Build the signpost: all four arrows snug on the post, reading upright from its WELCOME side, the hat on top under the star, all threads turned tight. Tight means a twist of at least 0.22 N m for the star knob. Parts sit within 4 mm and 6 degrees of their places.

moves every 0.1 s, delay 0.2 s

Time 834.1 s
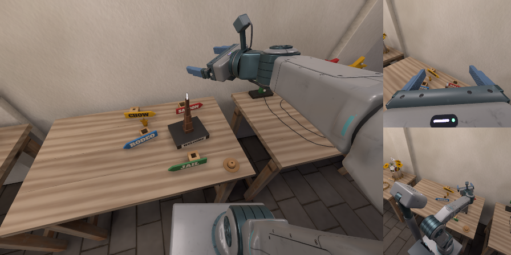C548 R506550368438527574571480567110e536518239

hold
R500497500
R500491500e500492500
R500483500e500483500
R500476500e500477500
R500473500e500477499
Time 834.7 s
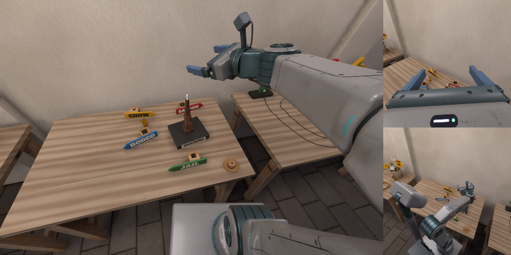C548 R506549368438526574571480567110e536520239

R500473500e500477499
R500476500e500477500
R500478500e500477500
R500478500e500477500
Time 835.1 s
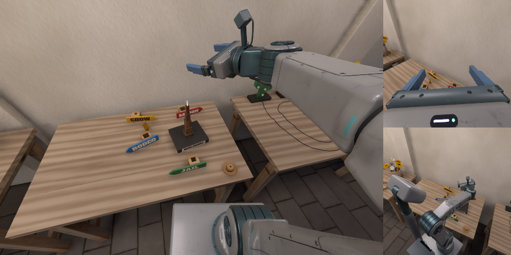C548 R506548368438527574571480567110e536520238

R500478500e500477500
R500481500e500477501
R500488500e500481501
R500496500
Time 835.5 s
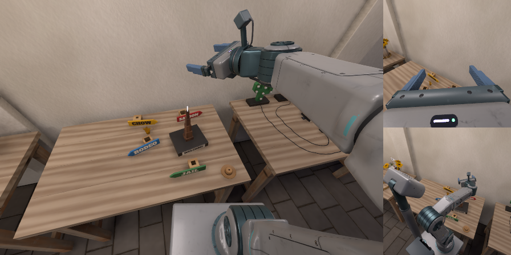C548 R506548368438527574571480567110e536520238

hold
hold
hold
hold
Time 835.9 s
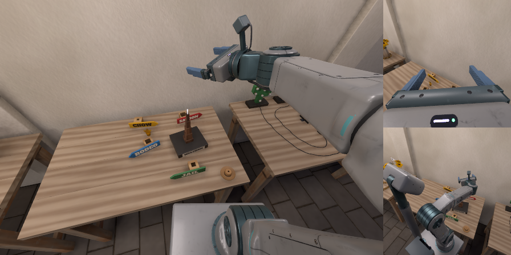C548 R506550368438527574571480567110e536518239

B499500502
B498500508
B495500517
B492500528
B489500538
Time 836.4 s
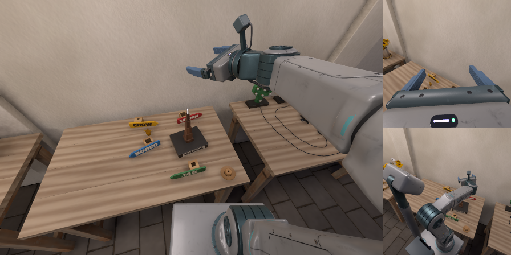C548 R506550368438527574571480567110e536518239

B486499547
R499500500 B484499555
B482499562
B480499567
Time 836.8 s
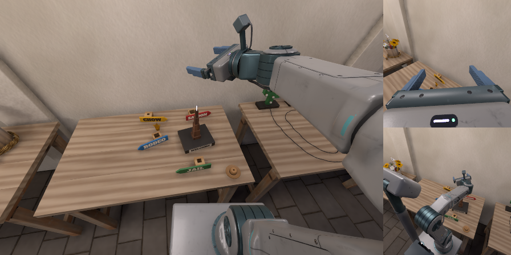C548 R506550368438527574571480567110e536518239

B478498574
R500499499 B476498579
B475498584
B474498585
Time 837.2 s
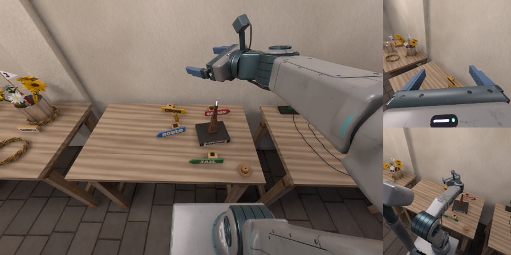C548 R505550368438527574571480567110e536518239

B474498589
R500500499 B474498590
B474497590
R500500500 B474497588
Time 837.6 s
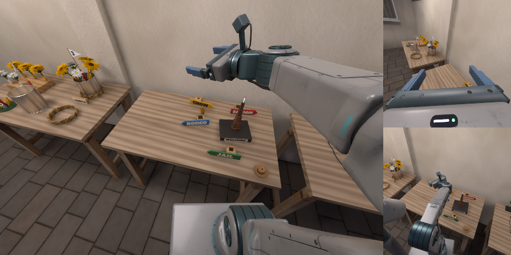C548 R505550368438527574571480567110e536518239

B474498586
B475498581
B476498578
B478498574
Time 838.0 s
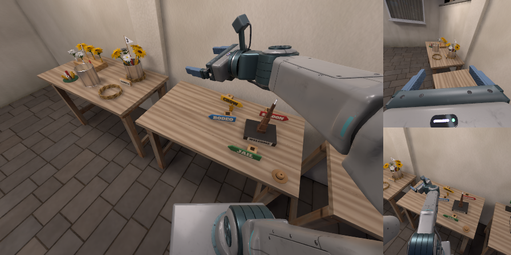C548 R505550368438527574571480567110e537519239

B480498567
B482498559
R501500501 B484499552
R501500500 B487499544
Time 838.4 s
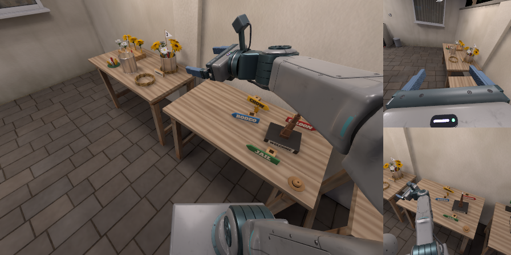C548 R505550368438527574571480567110e537519239

B490499536
R501500501 B492499528
R501500501 B495499518
hold
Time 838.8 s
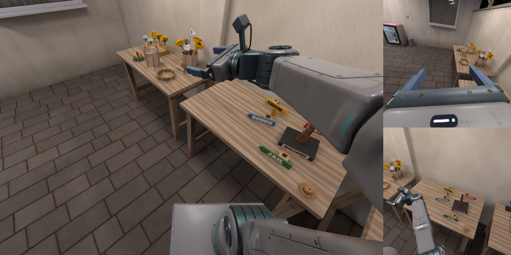C548 R505550368438527574571480567110e536519239

B503499499
R501500501 B511499492
B521499485
B531499480
